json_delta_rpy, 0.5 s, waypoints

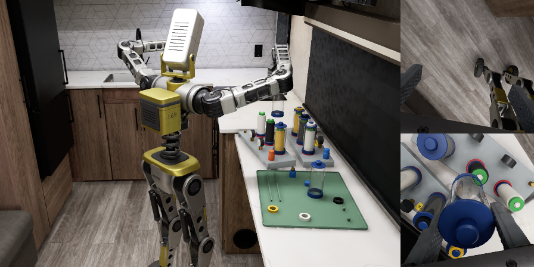R 511 -204 320, 1 0 -100, -35 94 0, 58. L 359 395 295, 0 0 -100, 0 -100 0, 110. Base. Camera -1020 -1314 862, 62 69 -38, 74 -67 -1

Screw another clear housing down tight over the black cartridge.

{"right": {"position": {"x": -19.5, "y": 23.8, "z": -10.8}, "rotation": {"roll": 0.3, "pitch": 0.0, "yaw": 11.6}, "grip": 0.45}, "left": {"position": {"x": 0.0, "y": 0.0, "z": 0.1}}}
